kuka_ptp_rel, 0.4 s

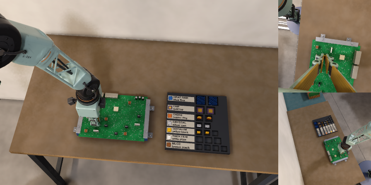R joints 40 35 126 0 20 50, 490 -389 924, 0 0 -100, 100 -1 0, 7. Torso joints 153. Base. Camera -82 -637 2223, 49 4 -87, 7 -100 -1

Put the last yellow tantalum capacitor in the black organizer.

PTP_REL {A1 0.76, A2 -2.18, A3 -1.39, A4 0.04, A5 3.61, A6 -0.80}
GRIP(0.1)
